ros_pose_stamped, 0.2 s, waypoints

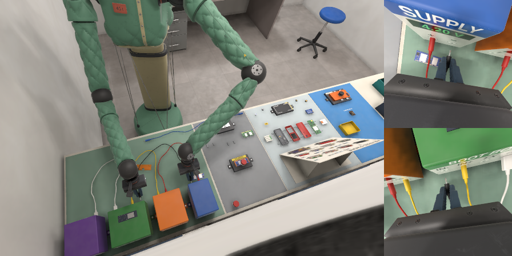R 920 19 876, 37 10 -93, 28 -96 0, 10. L 842 294 876, 38 11 -92, 28 -96 0, 10. Base. Camera 1122 243 1949, -49 6 -87, 4 100 5
right_pose: {position: {x: 0.9205, y: 0.0191, z: 0.8758}, orientation: {x: -0.971, y: -0.138, z: -0.192, w: 0.025}}
right_gripper: {position: 0.0102}
left_pose: {position: {x: 0.8420, y: 0.2937, z: 0.8763}, orientation: {x: -0.970, y: -0.137, z: -0.200, w: 0.026}}
left_gripper: {position: 0.0102}
base: {forward: 0.0000, left: 0.0000, turn_left: 0.000}

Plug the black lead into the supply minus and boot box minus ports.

right_pose: {position: {x: 0.9214, y: 0.0192, z: 0.8758}, orientation: {x: -0.971, y: -0.137, z: -0.192, w: 0.025}}
right_gripper: {position: 0.0000}
left_pose: {position: {x: 0.8434, y: 0.2943, z: 0.8769}, orientation: {x: -0.970, y: -0.138, z: -0.201, w: 0.026}}
left_gripper: {position: 0.0000}
base: {forward: 0.0001, left: 0.0000, turn_left: 0.000}
